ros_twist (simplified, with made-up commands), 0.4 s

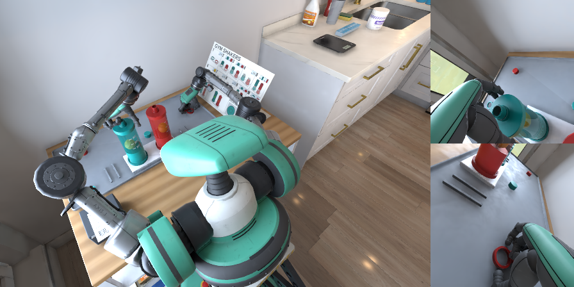R 700 -245 1, -1 0 -100, 12 99 0, 30, tips 16 16 107, 16 78 107, 7 43 74, -10 41 66, -22 39 59. L 567 112 223, 0 -1 -100, -59 -81 1, 90, tips 15 6 124, 24 -99 126, 7 -99 125, -10 -40 66, -21 -39 60. Base. Camera -116 193 786, 53 -39 -75, -61 -79 -2

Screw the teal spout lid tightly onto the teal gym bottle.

right_twist: {linear: {x: 0.000, y: 0.000, z: 0.000}, angular: {x: 0.00, y: 0.00, z: 0.00}}
right_gripper: {position: 0.030}
right_thumb: {thumb_x: 0.000, thumb_y: 0.000, thumb_z: 0.000}
right_index: {index_x: 0.000, index_y: 0.000, index_z: 0.000}
right_middle: {middle_x: 0.000, middle_y: 0.000, middle_z: 0.000}
right_ring: {ring_x: 0.000, ring_y: 0.000, ring_z: 0.000}
right_little: {little_x: 0.000, little_y: 0.000, little_z: 0.000}
left_twist: {linear: {x: 0.000, y: 0.001, z: 0.000}, angular: {x: 0.00, y: 0.00, z: 0.01}}
left_gripper: {position: 0.068}
left_thumb: {thumb_x: 0.000, thumb_y: -0.034, thumb_z: 0.000}
left_index: {index_x: 0.000, index_y: 0.028, index_z: 0.000}
left_middle: {middle_x: 0.000, middle_y: 0.034, middle_z: 0.000}
left_ring: {ring_x: 0.000, ring_y: 0.000, ring_z: 0.000}
left_little: {little_x: 0.000, little_y: 0.000, little_z: 0.000}
cmd_vel: {linear: {x: 0.000, y: 0.000}, angular: {z: 0.000}}
